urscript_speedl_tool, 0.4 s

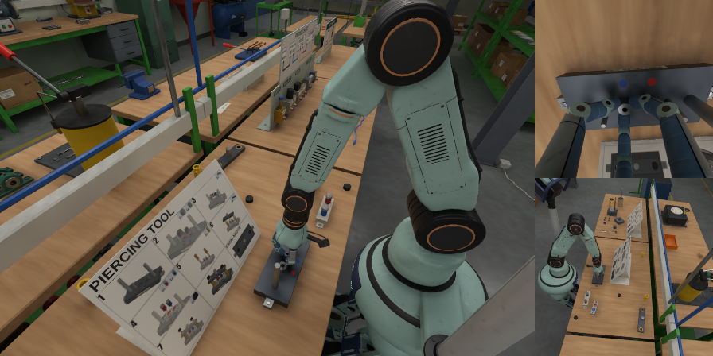R 86 665 415, -1 100 -2, -84 -2 -54, 15, tips 0 -14 146, 14 8 147, -13 8 146. Base. Camera 704, 2 66 75, 100 -4 0

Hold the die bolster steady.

speedl(in_tool([0.000, 0.000, 0.002, 0.00, 0.00, 0.00]), a=5)
rq_move(231)
set_thumb([0.000, -0.031, 0.015])
set_index([0.042, 0.028, 0.025])
set_middle([-0.043, 0.023, 0.023])
set_base([0.000, 0.000, 0.000])
